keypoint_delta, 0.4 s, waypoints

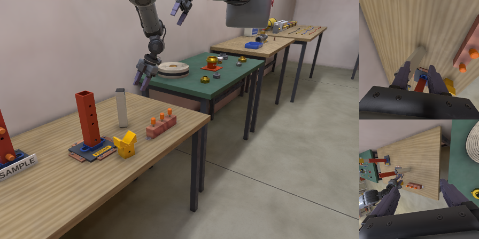R -17 149 1612, -45 79 -41, 34 58 74, 94. L -194 420 1201, -43 90 -6, 73 31 -61, 42. Base. Camera 629, 0 45 89, 100 -1 0

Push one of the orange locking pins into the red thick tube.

R500500500 L540532548462475465501499501 B500500500
